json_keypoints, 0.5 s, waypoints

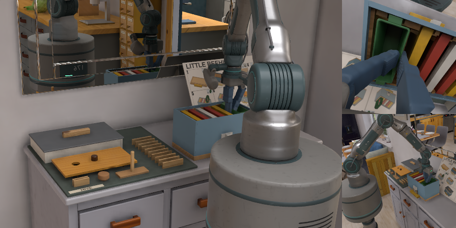R 526 -242 132, -1 1 -100, 0 100 1, 2. Base. Camera -911 869 748, 81 -48 -33, -50 -86 3
{"arm": {"points": [527.2, -242.9, 251.6, 526.3, -253.1, 131.5, 526.3, -231.1, 131.6]}, "base": [0.0, 0.0, 0.000]}

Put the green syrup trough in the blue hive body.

{"arm": {"points": [527.5, -241.7, 243.6, 526.3, -260.6, 123.6, 526.3, -223.6, 123.5]}, "base": [-0.4, -0.1, 0.001]}
